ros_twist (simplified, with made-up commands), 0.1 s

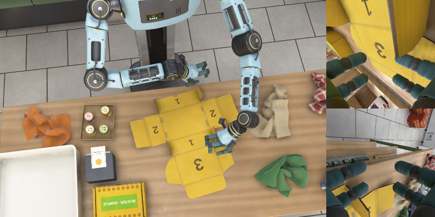R 301 127 59, -1 70 -71, -1 71 70, 36, tips 19 -26 110, 19 26 111, -19 26 111, -19 -26 111. L 645 49 52, 24 -71 -66, 23 70 -67, 36, tips 19 26 110, 19 -26 111, -19 -26 111, -19 26 110. Base. Camera 863 -200 1411, -32 7 -94, 27 96 -2

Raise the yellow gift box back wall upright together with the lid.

right_twist: {linear: {x: 0.005, y: -0.002, z: -0.003}, angular: {x: 0.00, y: 0.00, z: 0.00}}
right_gripper: {position: 0.037}
right_thumb: {thumb_x: 0.000, thumb_y: 0.000, thumb_z: 0.000}
right_index: {index_x: 0.000, index_y: 0.000, index_z: 0.000}
right_middle: {middle_x: 0.000, middle_y: 0.000, middle_z: 0.000}
right_ring: {ring_x: 0.000, ring_y: 0.000, ring_z: 0.000}
left_twist: {linear: {x: 0.000, y: 0.000, z: 0.000}, angular: {x: 0.00, y: 0.00, z: 0.00}}
left_gripper: {position: 0.036}
left_thumb: {thumb_x: 0.000, thumb_y: 0.000, thumb_z: 0.000}
left_index: {index_x: 0.000, index_y: 0.000, index_z: 0.000}
left_middle: {middle_x: 0.000, middle_y: 0.000, middle_z: 0.000}
left_ring: {ring_x: 0.000, ring_y: 0.000, ring_z: 0.000}
cmd_vel: {linear: {x: 0.000, y: 0.000}, angular: {z: 0.00}}
